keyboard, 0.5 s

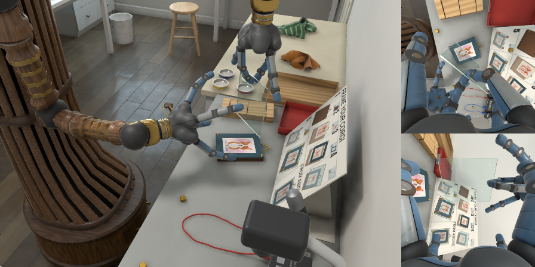R 84 618 847, 92 2 39, 30 -70 -65, 195, tips 0 -130 164, 131 0 165, 0 130 165, -130 0 165. L 175 531 927, 0 100 0, 90 0 43, 0, tips 0 8 178, 121 0 175, 0 -9 178, -124 0 174. Base. Camera 822, 1 63 77, 100 -2 0

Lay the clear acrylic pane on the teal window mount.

R> s1 L> a12 r1 s42 e1
